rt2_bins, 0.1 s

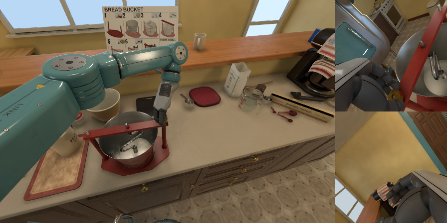R 506 -446 530, 99 0 -14, 0 -100 0, 40, tips 15 19 124, 21 74 125, 4 74 125. L 442 51 215, 0 -2 -100, 98 -18 1, 19, tips 17 -30 124, 24 -62 125, 5 -65 125. Base. Head 5 46. Camera 114 7 589, 69 6 -72, 8 -100 0

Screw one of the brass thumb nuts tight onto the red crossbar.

0 128 128 128 128 128 128 148 128 128 128 128 128 128 128 128 128 128 128 128 128 127 104 245 128 128 128 128 128 128 128 128 128 128 128 128 128 128
